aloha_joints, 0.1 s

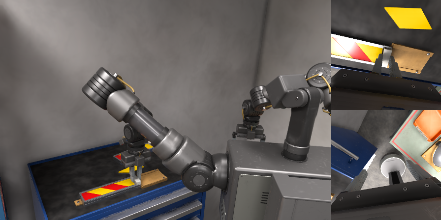R joints 134 -10 -128 92 -41 42 -164, 488 32 1055, 0 0 -100, 0 -100 0, 110. L joints -1 129 -20 136 -48 14 -7, 288 503 995, 0 1 -100, 63 -78 0, 19. Torso joints 705. Base. Camera -677 300 1657, 93 9 -35, 11 -99 3
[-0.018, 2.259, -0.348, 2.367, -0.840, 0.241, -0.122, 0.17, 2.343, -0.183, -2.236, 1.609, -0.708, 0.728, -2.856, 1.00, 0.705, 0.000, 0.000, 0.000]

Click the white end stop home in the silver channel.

[-0.018, 2.264, -0.343, 2.368, -0.840, 0.247, -0.118, 0.08, 2.343, -0.181, -2.236, 1.612, -0.708, 0.726, -2.856, 1.00, 0.705, 0.000, 0.000, 0.000]
